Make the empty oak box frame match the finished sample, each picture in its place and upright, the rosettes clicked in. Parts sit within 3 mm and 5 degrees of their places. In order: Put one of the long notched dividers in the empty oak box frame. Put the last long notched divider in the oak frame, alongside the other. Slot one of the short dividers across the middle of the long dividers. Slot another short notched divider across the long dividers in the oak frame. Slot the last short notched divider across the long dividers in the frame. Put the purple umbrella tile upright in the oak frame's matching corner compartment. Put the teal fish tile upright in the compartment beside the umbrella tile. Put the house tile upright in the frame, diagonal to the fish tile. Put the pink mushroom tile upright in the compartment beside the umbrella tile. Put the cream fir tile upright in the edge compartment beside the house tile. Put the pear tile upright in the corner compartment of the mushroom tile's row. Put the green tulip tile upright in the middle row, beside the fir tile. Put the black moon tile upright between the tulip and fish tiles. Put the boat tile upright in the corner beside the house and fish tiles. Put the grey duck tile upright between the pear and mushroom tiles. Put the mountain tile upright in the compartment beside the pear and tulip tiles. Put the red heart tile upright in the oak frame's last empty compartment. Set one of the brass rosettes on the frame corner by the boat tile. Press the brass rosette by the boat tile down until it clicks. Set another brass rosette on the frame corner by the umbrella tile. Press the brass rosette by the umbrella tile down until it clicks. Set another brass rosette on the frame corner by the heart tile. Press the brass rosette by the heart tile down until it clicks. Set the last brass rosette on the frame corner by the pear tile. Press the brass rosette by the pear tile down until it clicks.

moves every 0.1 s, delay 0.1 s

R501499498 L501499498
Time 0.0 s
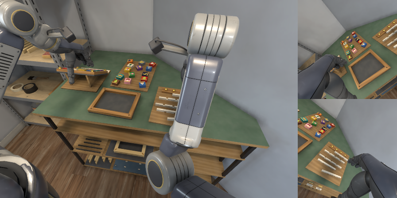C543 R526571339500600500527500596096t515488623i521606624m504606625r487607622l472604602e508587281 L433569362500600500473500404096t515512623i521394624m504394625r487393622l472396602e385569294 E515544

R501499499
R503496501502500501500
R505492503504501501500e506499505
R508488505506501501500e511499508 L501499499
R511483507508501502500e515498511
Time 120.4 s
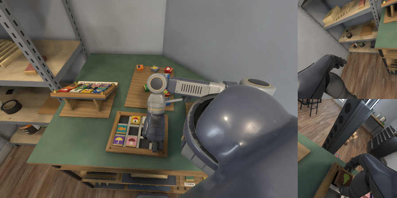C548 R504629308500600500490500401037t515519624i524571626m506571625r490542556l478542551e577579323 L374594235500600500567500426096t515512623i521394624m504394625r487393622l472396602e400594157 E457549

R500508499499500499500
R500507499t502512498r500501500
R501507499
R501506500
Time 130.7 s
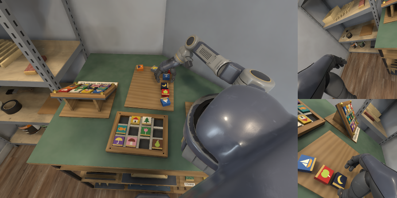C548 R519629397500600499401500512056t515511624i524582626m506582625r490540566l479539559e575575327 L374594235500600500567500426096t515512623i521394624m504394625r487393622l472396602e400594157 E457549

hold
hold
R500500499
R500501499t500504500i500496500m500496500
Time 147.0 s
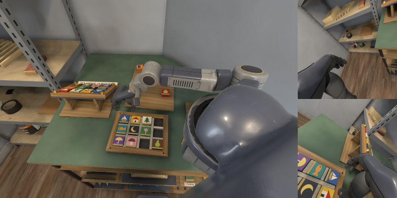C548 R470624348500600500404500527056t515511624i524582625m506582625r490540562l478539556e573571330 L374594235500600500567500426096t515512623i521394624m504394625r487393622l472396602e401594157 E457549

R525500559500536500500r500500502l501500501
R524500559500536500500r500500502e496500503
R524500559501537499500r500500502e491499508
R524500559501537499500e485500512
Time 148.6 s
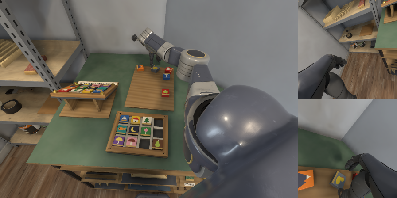C548 R507628437499600499558501581056t515511624i524582625m506582625r490540566l479539559e531569347 L374594235500600500567500426096t515512623i521394624m504394625r487393622l472396602e401594157 E457549

R501505499
hold
hold
hold
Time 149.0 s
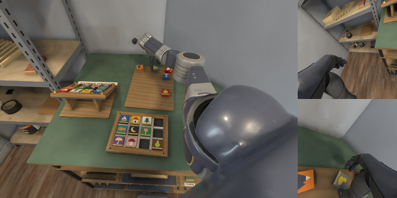C548 R507632438500600500558500581056t515511624i524582625m506582625r490540566l479539559e529571347 L374594235500600500567500426096t515512623i521394624m504394625r487393622l472396602e401594157 E457549

hold
R500507498500501500500t500505500i500495500m500495500
R500513497500502500500
R500512497t500505500i500495500m500495500
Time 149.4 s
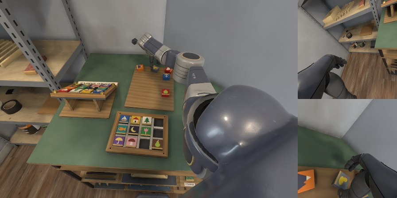C548 R507633438500600500559500581054t515512624i524582625m506581625r490540566l479539559e529571347 L374594235500600500567500426096t515512623i521394624m504394625r487393622l472396602e401594157 E457549

R501507498t500504500i500495500m500495500
Rt500504500i500495500m500495500
R500500499t500504500i500495500m500495500
Rt500504500i500495500m500494500
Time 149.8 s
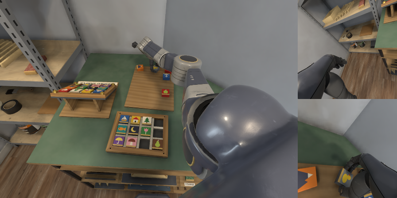C548 R507637437500600500560500580041t515518624i524574625m506574626r490540566l479539559e528573346 L374594235500600500567500426096t515512623i521394624m504394625r487393622l472396602e401594157 E457549

Rt499500500i500499500m500499500
Rt500505499i500498499m500498499
Rt500510498i500497499m500497498r500501498l500501498
Rt501513498i499495499m500495498r500500497l501500497
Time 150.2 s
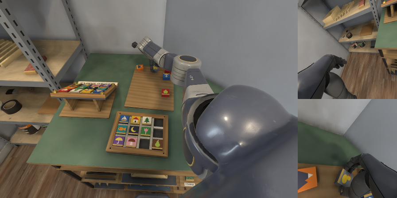C548 R506637438500600500560500580040t515518624i524572625m506572626r490540566l479539559e527573347 L374594235500600500567500426096t515512623i521394624m504394625r487393622l472396602e401594157 E457549

Rm500494498l501500497
Ri499494499m500493498r500500497l501500497
R501497499r500500497
R501488499l500500498
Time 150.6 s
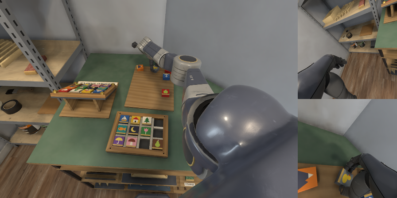C548 R506637438500600500560500580038t515520624i523572625m507572625r490540562l479539556e527573347 L374594235500600500567500426096t515512623i521394624m504394625r487393622l472396602e401594157 E457549

R500477496r500500497l500500498
R495470485500498501500e524485501
R489468473500495501500r500501497l500501498e533485499
R485477460500492500500
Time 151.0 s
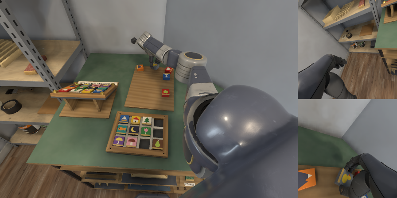C548 R505629435500600500559500581038t515519624i523572625m507572625r490540559l479539553e534569347 L375594234500600500567500426096t515512623i521394624m504394625r487393622l472396602e401594157 E457549

R480490450500490500500
R478499444499487500500r499501499l500501499
R477501440499485500500e526504491
R478501436499483500500e523503491
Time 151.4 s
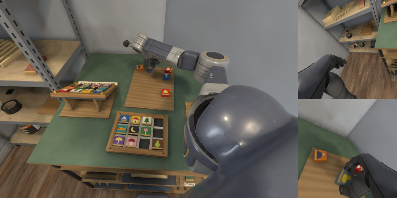C548 R497623415500600501546499589038t515519624i523572625m507572625r490541557l479541552e549569344 L374594235500600500567500426096t515512623i521394624m504394625r487393622l472396602e401594157 E457549

R480500434499480500500r500502499l500501499e522504490
R483500434499478500500e523503489
R485500434499475500500e521501489
R488500433499472500500e522501487
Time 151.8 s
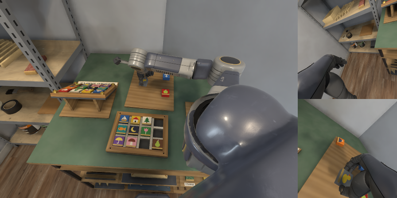C548 R488623387500600501518499598038t515519624i523572625m507572625r490543556l478542551e560570339 L374594235500600500567500426096t515512623i521394624m504394625r487393622l472396602e401594157 E457549

R491500433499469500500e525499485
R496500433499465500500e529498480
R501500434499462500500e533494475
R505500437499460500500e534487471
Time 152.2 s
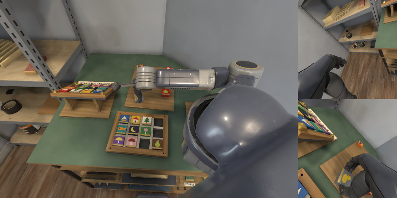C548 R484623358500600501472499596038t515519624i523572625m507572625r490543556l478542551e571570332 L374594235500600500567500426096t515512623i521394624m504394625r487393622l472396602e401594157 E457549

R508500441499459500500e535481467
R509500443499459500500e531472468
R510500444499459500500
R510501446499460500500
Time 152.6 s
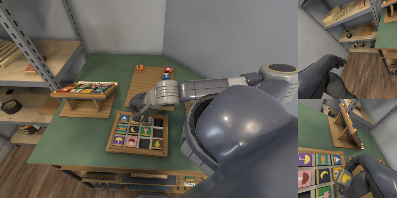C548 R486623332501600501422500563038t515519624i523572625m507572625r490543556l478542551e585561319 L374594235500600500567500426096t515512623i521394624m504394625r487393622l472396602e400594157 E457549

R509503449499463501500
R507509462499472501500
R504516482499485501500
R501516494
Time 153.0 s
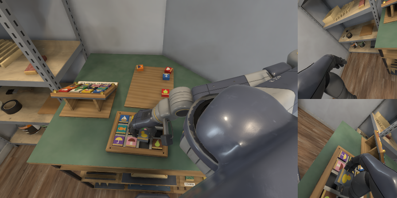C548 R490625312500600501401500515038t515519624i523572625m507572625r490543556l478542551e589546313 L374594235500600500567500426096t515512623i521394624m504394625r487393622l472396602e400594158 E457549

hold
R501501499500500500500
R501500499
hold
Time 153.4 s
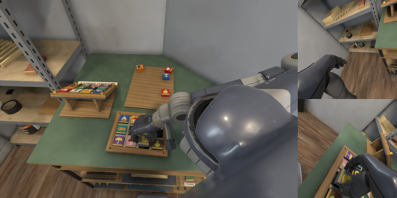C548 R490629310500600500401500510038t515519624i523572625m507572625r490543556l478542551e588549313 L374594235500600500567500426096t515512623i521394624m504394625r487393622l472396602e400594157 E457549

R500502499499500500500
R500505498
R501507499499500499500
R501507499
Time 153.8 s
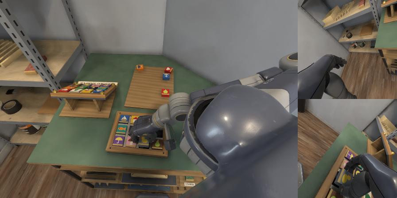C548 R490631310500600499401500510038t515519624i523572625m507572625r490543556l478542551e588550314 L374594235500600500567500426096t515512623i521394624m504394625r487393622l472396602e400594158 E457549

R501507499
R501506499t502512498m499494499
R501503500
hold
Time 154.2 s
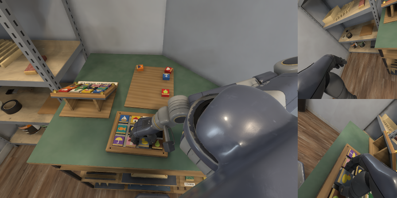C548 R490634310501600498401501510038t515519624i523572625m507572625r490543556l478542551e588554315 L374594235500600500567500426096t515512623i521394624m504394625r487393622l472396602e400594158 E457549

hold
R500499499t500509499i500496500m500496499
R500498499t500503500i500499500m500499500
Rt500499500i500501500m500501500
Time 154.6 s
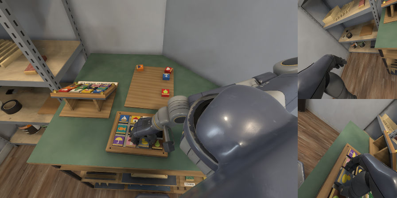C548 R490634310501600499401501510038t516519624i523572625m506572626r490543556l478542551e588554315 L374594235500600500567500426096t515512623i521394624m504394625r487393622l472396602e400594158 E457549

R501498499t500498500i500502500m500502500
R501497499t500497500i500503500m500503500
R501494499t500496500i500504500m500504500
R501487500t500494500i500508500m500509500r500498504l500498504
